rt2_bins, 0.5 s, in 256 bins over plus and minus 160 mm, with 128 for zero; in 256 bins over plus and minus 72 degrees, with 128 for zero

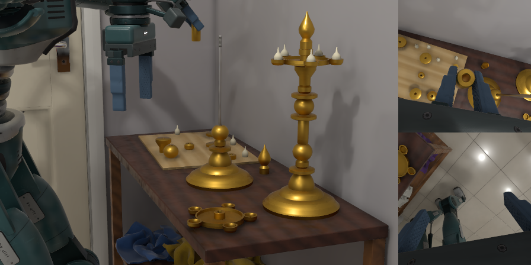R 301 -389 1020, 0 0 -100, -33 -94 0, 110. L 445 250 1102, 61 18 -77, 29 -96 0, 23. Base. Camera 341 -1462 1199, 6 97 -22, 100 -7 0

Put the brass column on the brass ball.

0 128 128 128 128 128 128 0 155 43 151 128 128 93 255 128 128 128
